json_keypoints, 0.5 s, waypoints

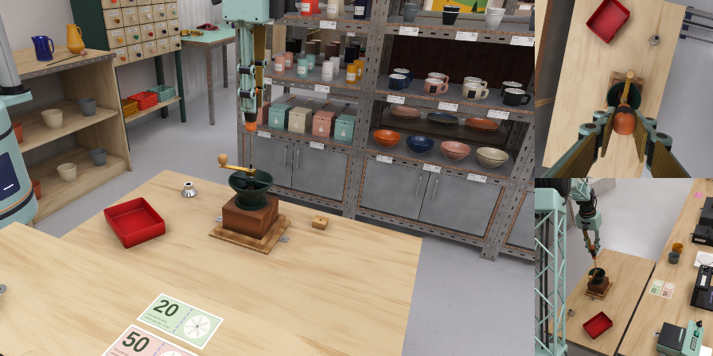R 777 259 1160, 0 0 -100, -12 99 0, 31. Base. Camera 1168 -457 1417, -38 78 -49, 89 45 2
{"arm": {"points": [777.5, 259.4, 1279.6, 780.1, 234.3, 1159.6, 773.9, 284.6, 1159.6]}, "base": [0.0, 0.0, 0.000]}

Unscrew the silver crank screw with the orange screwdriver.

{"arm": {"points": [775.0, 258.5, 1285.8, 775.7, 237.7, 1165.7, 775.4, 279.6, 1165.8]}, "base": [0.1, -0.2, 0.000]}
